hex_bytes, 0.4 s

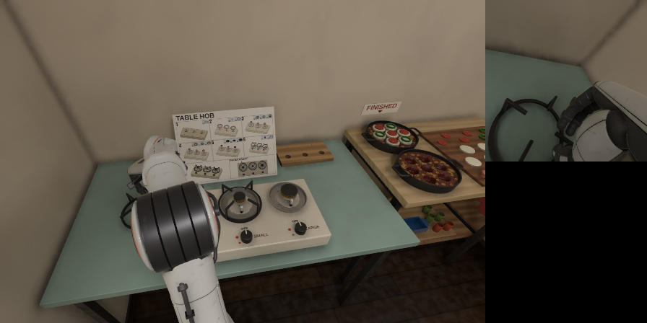R -355 700 596, 1 100 1, -81 0 58, 26, tips 21 43 176, 33 90 178, 9 90 177, -14 57 94, -30 55 85. Base. Camera 762, 0 67 74, 100 0 0

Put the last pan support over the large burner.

8017FE8097F7808800DF07FE8348008007B98008007C9800800800800800800800800800800
